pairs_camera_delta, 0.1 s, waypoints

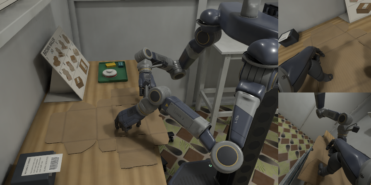R 51 47 1107, -2 98 22, 16 21 -96, 36, tips 17 12 113, 15 81 113, 6 44 74, -10 40 66, -21 39 60. L -50 143 1019, -5 65 76, 99 -8 14, 49, tips 16 -2 124, 16 -89 125, 6 -44 68, -10 -41 61, -21 -40 55. Base. Camera 678, 0 -85 -53

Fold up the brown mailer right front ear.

R: position x=+0 y=+14 z=+0 rotation rx=-2.8 ry=+0.2 rz=-0.3 grip=+1 thumb thumb_x=+0 thumb_y=-1 thumb_z=+0 index index_x=+0 index_y=+0 index_z=+0 middle middle_x=+0 middle_y=+0 middle_z=+0 ring ring_x=+0 ring_y=+0 ring_z=+0 little little_x=+1 little_y=+0 little_z=+0 | L: position x=+2 y=+9 z=+7 rotation rx=-0.7 ry=+0.2 rz=-0.7 grip=-15 thumb thumb_x=-1 thumb_y=-3 thumb_z=+1 index index_x=-1 index_y=+1 index_z=+1 middle middle_x=+0 middle_y=+0 middle_z=+1 ring ring_x=+0 ring_y=+0 ring_z=+1 little little_x=+1 little_y=-1 little_z=+0 | base forward=+0 left=+0 turn_left=+0.0
